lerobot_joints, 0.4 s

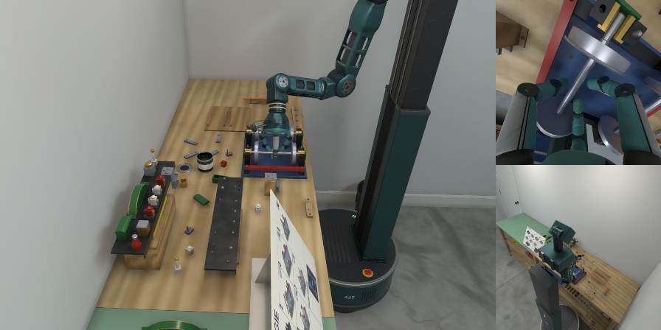R joints -26 7 98 36 -87 120, 385 218 66, -1 0 -100, 0 -100 0, 35, tips 0 -27 152, 22 13 152, -22 13 152. Torso joints 819. Base. Camera 430 1420 854, 4 -81 -58, -100 -5 1
{"j1.pos": -25.6, "j2.pos": 7.2, "j3.pos": 98.5, "j4.pos": 35.7, "j5.pos": -86.6, "j6.pos": 119.9, "grip.pos": 24, "thumb_x.pos": 0.0, "thumb_y.pos": -26.9, "thumb_z.pos": 152.2, "index_x.pos": 22.0, "index_y.pos": 12.7, "index_z.pos": 152.0, "middle_x.pos": -22.2, "middle_y.pos": 12.8, "middle_z.pos": 151.8, "t1.pos": 818.9, "forward.pos": 0.0, "left.pos": 0.0, "turn_left.pos": 0.0}

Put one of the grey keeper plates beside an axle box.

{"j1.pos": -25.6, "j2.pos": 7.5, "j3.pos": 100.5, "j4.pos": 35.6, "j5.pos": -88.5, "j6.pos": 121.3, "grip.pos": 25, "thumb_x.pos": 0.0, "thumb_y.pos": -26.3, "thumb_z.pos": 152.2, "index_x.pos": 23.3, "index_y.pos": 13.6, "index_z.pos": 152.0, "middle_x.pos": -22.4, "middle_y.pos": 13.5, "middle_z.pos": 152.4, "t1.pos": 818.8, "forward.pos": 0.0, "left.pos": 0.0, "turn_left.pos": 0.0}
